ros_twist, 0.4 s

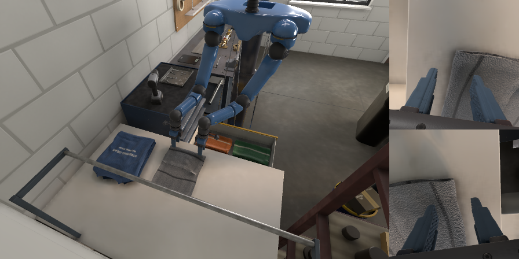R 648 -215 871, 20 3 -98, -97 -12 -20, 49. L 626 -26 871, 21 3 -98, 97 12 21, 49. Base. Camera 1305 305 1902, -59 -33 -74, -47 88 -2

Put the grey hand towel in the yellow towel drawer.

right_twist: {linear: {x: 0.005, y: -0.003, z: -0.002}, angular: {x: 0.00, y: 0.00, z: 0.00}}
right_gripper: {position: 0.049}
left_twist: {linear: {x: 0.006, y: -0.003, z: -0.002}, angular: {x: 0.00, y: 0.00, z: 0.00}}
left_gripper: {position: 0.049}
cmd_vel: {linear: {x: 0.000, y: 0.000}, angular: {z: 0.000}}
